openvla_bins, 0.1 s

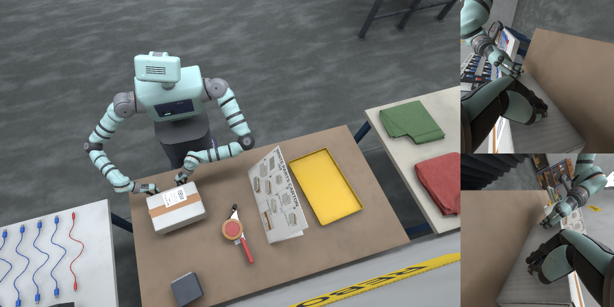R -405 225 1471, 29 65 70, 93 -36 -4, 0, tips 10 30 102, 20 39 105, 3 42 106. L -259 175 1491, 16 71 69, 96 -28 7, 0, tips 11 -33 104, 18 -40 105, 4 -40 105. Base. Camera 1480, -2 -43 -90

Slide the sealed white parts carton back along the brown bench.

131 139 123 128 130 133 0 129 138 123 127 121 124 129 124 126 131 141 122 129 128 128 1 128 128 128 128 128 128 128 128 128 128 128 128
